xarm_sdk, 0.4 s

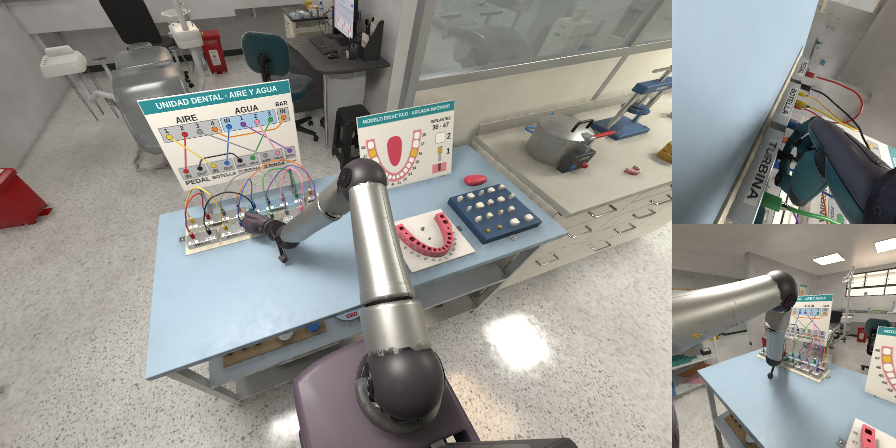R 726 185 861, 91 -14 -40, 17 99 3, 0, tips 17 37 105, 18 59 107, 6 45 63, -10 43 56, -22 42 51. Base. Camera 16 128 1605, 60 -21 -77, -33 -94 0
arm.set_servo_cartesian([725.6, 184.7, 861.0, 176.0, 66.7, 166.6])
arm.set_gripper_position(0)
arm.move_thumb(16.8, 37.2, 104.7)
arm.move_index(18.3, 58.7, 107.0)
arm.move_middle(6.3, 45.0, 62.9)
arm.move_ring(-9.9, 43.0, 56.1)
arm.move_little(-21.7, 41.6, 50.9)
base.move(0.0, 0.0, 0.0)

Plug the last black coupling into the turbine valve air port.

arm.set_servo_cartesian([725.5, 184.6, 860.9, 176.0, 66.7, 166.7])
arm.set_gripper_position(79)
arm.move_thumb(16.5, 29.3, 106.2)
arm.move_index(17.1, 65.1, 107.7)
arm.move_middle(6.3, 44.0, 65.9)
arm.move_ring(-9.9, 42.0, 58.1)
arm.move_little(-21.7, 40.6, 51.9)
base.move(0.1, 0.0, 0.0)
